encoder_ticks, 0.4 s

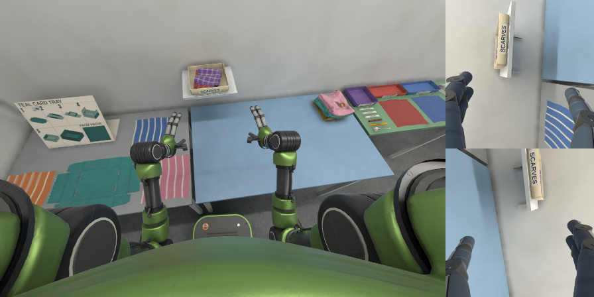R joints 1 -9 134 13 -93 -11, 547 -164 1084, 92 29 -28, 29 0 96, 126, tips 0 -74 146, 12 74 147, -12 73 147. L joints 3 -13 137 14 -93 -12, 524 173 1084, 92 -28 -29, -30 0 -95, 126, tips 0 74 145, 12 -73 147, -12 -74 146. Torso joints 685. Base. Camera 96 -3 1673, 48 -2 -88, -4 -100 0
2064,1946,3568,2200,990,1919,126,0,-74,146,12,74,147,-12,73,147,2081,1906,3608,2204,985,1910,126,0,74,145,12,-73,147,-12,-74,146,685,0,0,2048

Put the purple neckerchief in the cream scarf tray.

2065,1938,3569,2199,997,1918,126,0,-75,146,12,73,147,-12,73,147,2083,1899,3609,2202,990,1909,126,0,75,145,12,-74,147,-12,-74,147,685,0,0,2048
